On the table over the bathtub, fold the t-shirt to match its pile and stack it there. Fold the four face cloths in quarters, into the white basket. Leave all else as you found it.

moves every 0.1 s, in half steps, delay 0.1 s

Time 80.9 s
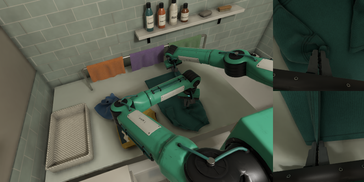C548 R544700470512594531405520476004e599622387 L551696389500600501402500522005e472635340

L509496484
L509496484
L509494484
L509494484
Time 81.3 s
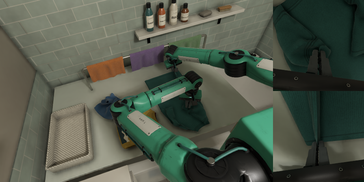C548 R544700470512594531405520476004e599622387 L553695385500600501402500522005e472636340

L509494484
L508496484497500501500
L509496484
L508494486
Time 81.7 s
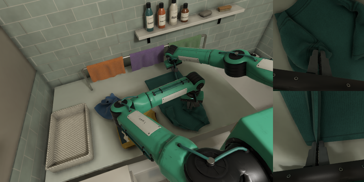C548 R544700470512594531405520476004e599622387 L554694383500600500402500522005e472636340

L507494490
L503496493
L504498495
hold
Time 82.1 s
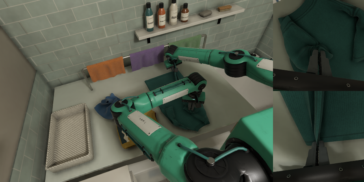C548 R544700470512594531405520476004e599622387 L555694381500600500402500522005e472636340

hold
L501498498
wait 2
R507496494499500502500 L507486499502496501490
R508494493498498504500 L513472501502490501500
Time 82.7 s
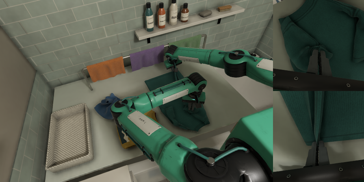C548 R544700470512594530405520476004e599622387 L556693381500600500402500521004e473636340

R512490492497498505500 L522460506500486500500
R516488494497498505500 L528452506500482500500e518478524
R515488496497498505500 L530450507500480500500e521480525
R512486499497498505500 L532450506500478500500e524484524
